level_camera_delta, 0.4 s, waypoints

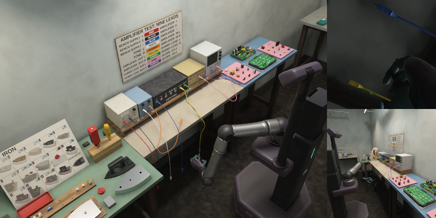R 156 1622 1335, 38 24 89, -91 -4 40, 18, tips 17 24 107, 17 70 107, 7 44 74, -10 40 66, -22 39 60. Base. Camera 2113, -4 65 76, 100 6 0

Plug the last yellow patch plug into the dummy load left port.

R472529493501487494501t500499501i499500500m500500500r500500500l501500499 B500500500
